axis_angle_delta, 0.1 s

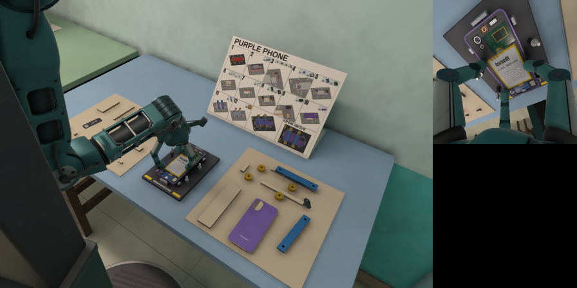R 331 -104 43, 0 -3 -100, -99 -17 0, 75, tips 0 -46 152, 40 23 152, -40 23 153. Base. Camera -273 -357 719, 72 15 -68, 26 -96 6

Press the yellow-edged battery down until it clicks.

position: 0.0 0.0 0.0; gripper: 7.7; thumb: 0.0 0.0 0.0; index: 0.0 0.0 0.0; middle: -0.1 0.1 0.0
base: 0.0 0.0 0.0
